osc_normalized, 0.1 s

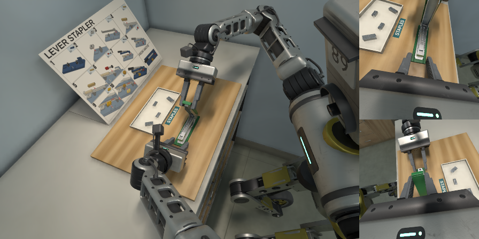R 395 -171 125, 28 69 -66, 92 -38 0, 27. L 428 -91 27, -31 -76 -57, -92 38 0, 38. Base. Camera 377 280 607, 7 -63 -78, -100 -3 -6

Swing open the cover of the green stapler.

[-0.044, -0.107, -0.002, -0.045, 0.019, -0.003, 0.55, 0.000, 0.000, 0.000, 0.000, 0.000, 0.000, 0.47, 0.000, 0.000, 0.000]
